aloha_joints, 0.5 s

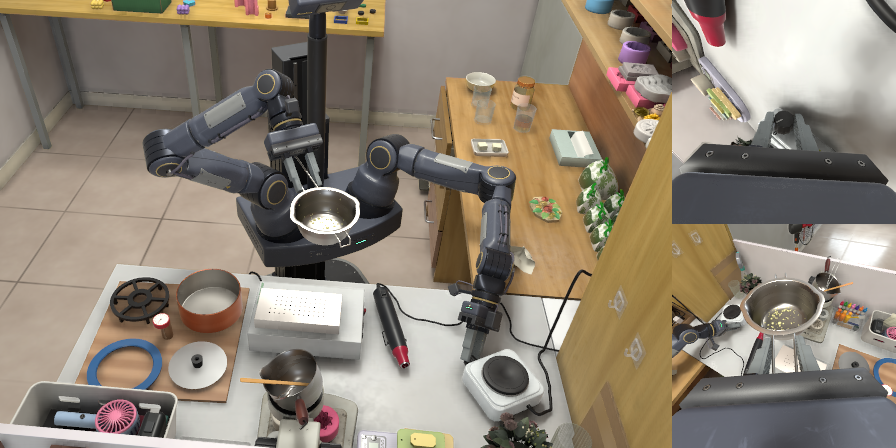R joints 68 32 138 98 104 -93 48, 417 -220 413, 79 1 -61, 1 -100 0, 33. L joints 28 75 69 69 -75 41 45, 713 65 34, 52 -54 -66, 0 78 -63, 28. Torso joints 360. Base. Camera 1347 -624 1165, -68 35 -65, 43 90 3
[0.493, 1.312, 1.208, 1.209, -1.312, 0.710, 0.778, 0.26, 1.179, 0.554, 2.403, 1.703, 1.815, -1.630, 0.837, 0.30, 0.360, 0.000, 0.000, 0.000]

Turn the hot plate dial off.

[0.621, 1.479, 1.382, 1.210, -1.191, 0.640, 0.629, 0.21, 1.182, 0.558, 2.406, 1.713, 1.811, -1.627, 0.843, 0.21, 0.362, 0.000, 0.000, 0.000]
